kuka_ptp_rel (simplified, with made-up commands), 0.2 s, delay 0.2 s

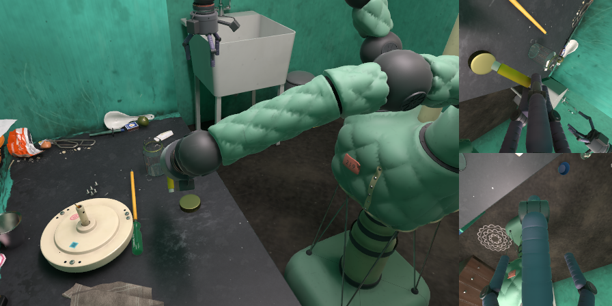R joints 19 17 5 85 -20 67 -12, 506 -433 1068, 0 0 -100, 0 -100 0, 102. L joints -7 64 7 47 34 57 42, 733 -91 962, 9 -76 -65, 78 -35 52, 13. Torso joints 202. Camera 847 520 1452, -33 -73 -60, -91 41 0

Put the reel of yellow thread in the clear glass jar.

R: PTP_REL {A1 -0.03, A2 -0.03, A3 -0.03, A4 -0.01, A5 0.00, A6 0.08, A7 0.01}
R: GRIP(102.0)
L: PTP_REL {A1 -2.63, A2 1.95, A3 0.45, A4 1.73, A5 15.71, A6 -3.50, A7 -7.49}
L: GRIP(0.0)
